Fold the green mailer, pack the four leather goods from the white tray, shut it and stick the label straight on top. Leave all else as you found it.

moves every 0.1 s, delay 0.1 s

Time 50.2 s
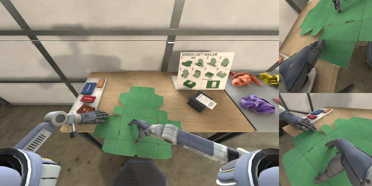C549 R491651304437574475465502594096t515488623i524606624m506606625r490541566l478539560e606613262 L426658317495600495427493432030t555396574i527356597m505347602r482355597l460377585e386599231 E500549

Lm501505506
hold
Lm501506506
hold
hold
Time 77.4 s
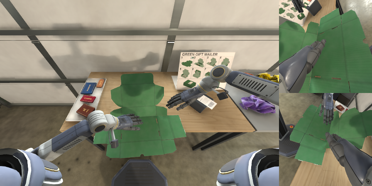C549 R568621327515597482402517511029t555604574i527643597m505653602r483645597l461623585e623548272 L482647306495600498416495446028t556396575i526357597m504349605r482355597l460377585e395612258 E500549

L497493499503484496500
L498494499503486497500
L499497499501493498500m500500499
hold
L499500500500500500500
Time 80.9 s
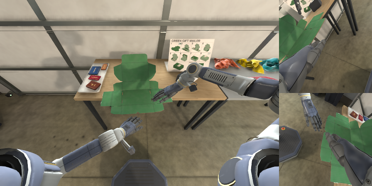C549 R547628345514597479403517515029t555604574i527643597m505653602r483645597l461623585e610554295 L488664307503600505444506417030t556396575i526357597m504347602r482355597l460377585e402620246 E500549

R467511526500503500500 L500503499e500501499
R467511526
R467511526500502500500
R467514526500502500500e462515522
R469518524501502500500e461516520
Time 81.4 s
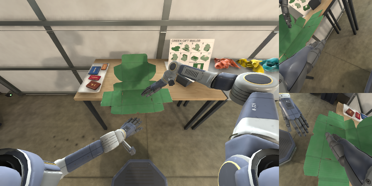C549 R529635360513596477403517519029t555604574i527643597m505653602r483645597l461623585e592561310 L488667307503600505445506417030t556396575i526357597m504347602r482355597l460377585e402620246 E500549

R473525518e464520515
R479530513e468523510
R487528507e476519506
R494524503e484515502
R499520500
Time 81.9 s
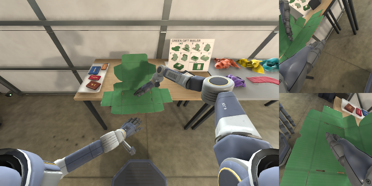C549 R516648369513596477404518521029t555604574i527643597m505653602r483645597l461623585e575571317 L489667307503600505445506417030t556396575i526357597m504347602r482355597l460377585e403620245 E500549

R500517499
R500510499
R501506498499500499500m498498503
Rr499498502
hold
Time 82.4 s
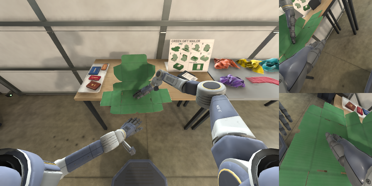C549 R515655370510597478403515521031t555604574i527643597m506656598r483647595l461623585e572577317 L488667307503600505445506417030t556396575i526357597m504347602r482355597l460377585e402620246 E500549

Rm497496505r498498503
Rm497495506
Rr498497504
Rm497494507r498496505 L499500500
Rm497493508
Rm496493508r498496505
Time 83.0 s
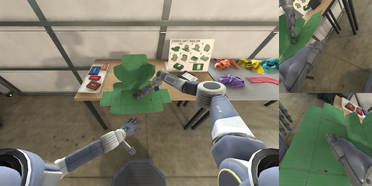C549 R515655370509597478403514521031t555604574i527643597m505656599r482647595l461623585e572577317 L488667307503600505445506417030t556396575i526357597m504347602r482355597l460377585e402620246 E500549

Rm496492508r498495505
Rm497492509r499495505
Rm497492509 L500500504500499500500
L499501512501498499500
Rm497492509 L499502518502498499500
Rr499496504 L499502521502498499500
L499496519502498499500
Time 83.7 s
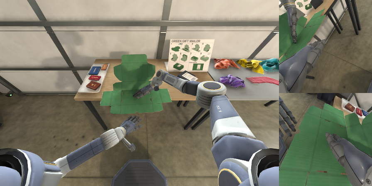C549 R514655370509597479403513521030t555604574i527643597m504654601r482645597l461623585e573577317 L488668312504600507447508416030t556396575i526357597m504347602r482355597l460377585e404621247 E500549

Rm497491508 L498487514
Rr501496505 L499479511
L499475509
Rm502491509r503497504 L499473509l498497497
Rr504497504 L499474512l498497496e510507508
